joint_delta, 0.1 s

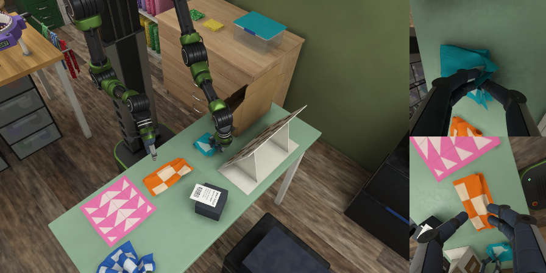R joints 5 -9 118 -13 -61 -163, 499 -283 160, 16 -5 -98, -92 34 -17, 32, tips 0 -25 146, 12 24 147, -12 24 147. L joints -20 35 40 -5 -62 -158, 581 27 24, -44 0 -90, 90 0 -44, 0, tips 0 6 143, 12 -6 145, -12 -5 144. Torso joints 723. Base. Camera 1194 -672 1204, -45 46 -77, 70 72 2

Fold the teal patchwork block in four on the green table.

R500500500500500500499t500500500i500499500m500499500 L499488524499497501500t500492496i500509496m500507497 B500500500
